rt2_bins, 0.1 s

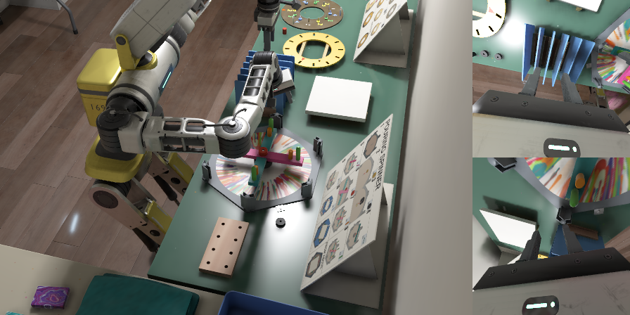R 413 156 134, 18 34 -93, -91 -30 -28, 44. L 343 345 223, 0 0 -100, -7 -100 0, 41. Base. Camera 611 -1177 1227, -18 69 -70, 98 21 -5

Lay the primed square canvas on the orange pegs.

0 132 131 127 134 119 136 153 128 128 128 128 128 128 159 128 128 128
